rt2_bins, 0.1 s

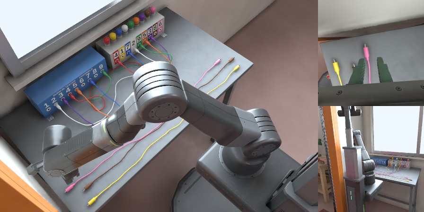R 430 491 869, 1 17 -99, 100 -8 0, 25. Base. Camera -32 518 1847, 38 -38 -84, -71 -71 0

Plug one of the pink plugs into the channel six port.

0 126 130 126 127 128 132 198 128 128 128
